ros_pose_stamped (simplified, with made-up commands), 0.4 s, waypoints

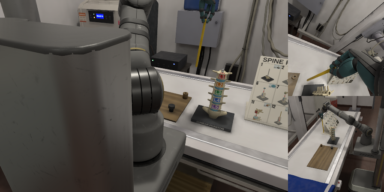R 615 -14 415, 2 -1 -100, 85 -53 2, 0, tips 12 30 104, 20 40 105, 5 45 106. Base. Camera -280 -195 515, 78 41 -47, 47 -88 1
pose: {position: {x: 0.6146, y: -0.0144, z: 0.4155}, orientation: {x: 0.874, y: 0.485, z: 0.006, w: 0.007}}
gripper: {position: 0.0002}
thumb: {thumb_x: 0.0125, thumb_y: 0.0300, thumb_z: 0.1039}
index: {index_x: 0.0199, index_y: 0.0404, index_z: 0.1050}
middle: {middle_x: 0.0051, middle_y: 0.0453, middle_z: 0.1056}
base: {forward: 0.0000, left: 0.0000, turn_left: 0.000}

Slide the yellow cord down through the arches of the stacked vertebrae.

pose: {position: {x: 0.5725, y: -0.0861, z: 0.4508}, orientation: {x: 0.906, y: 0.423, z: 0.007, w: 0.016}}
gripper: {position: 0.0000}
thumb: {thumb_x: 0.0119, thumb_y: 0.0390, thumb_z: 0.1009}
index: {index_x: 0.0188, index_y: 0.0375, index_z: 0.1035}
middle: {middle_x: 0.0047, middle_y: 0.0382, middle_z: 0.1023}
